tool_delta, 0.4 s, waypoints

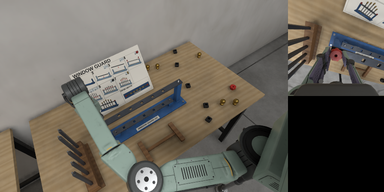R -274 669 364, 0 100 0, 64 0 77, 33. Base. Camera 874, -8 80 60, 100 9 0

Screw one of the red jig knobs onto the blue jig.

R500500501500500500514 B500500500
